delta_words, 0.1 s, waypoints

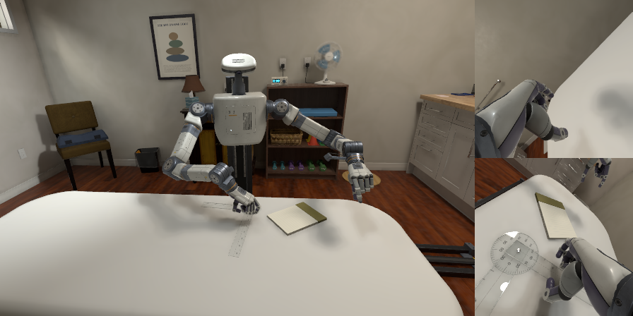R 17 622 901, 0 100 0, 97 0 -24, 29, tips 16 16 107, 16 77 108, 6 43 75, -10 40 66, -21 39 59. L 438 498 804, 3 90 -44, 26 42 87, 51, tips 15 -2 124, 15 -92 125, 6 -43 74, -10 -41 66, -21 -39 59. Base. Camera 649, -1 37 93, 100 4 0

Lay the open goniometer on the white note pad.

R right 2 down 31 away 2 tipaway 0 open 1t499501500i500500500m499500500r500500500l500500500 L right 0 open 1t500499500i500500500m500500499r500500499l500500500 B500500500
